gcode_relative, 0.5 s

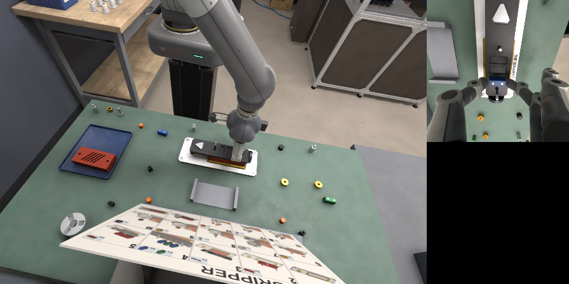R 369 290 76, -2 1 -100, -100 -6 2, 37, tips 0 -33 176, 30 100 175, 0 28 178, -30 94 176. Base. Camera 783 260 641, -59 -7 -80, -24 97 9

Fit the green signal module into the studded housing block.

G91 G1 X11.1 Y-43.2 Z43.9 A-0.3 B0.1 C-14.0 S44.2
M100 (index) 0.0 17.1 -12.7
M100 (middle) 0.0 2.8 -0.1
M100 (ring) 0.0 27.0 -16.0
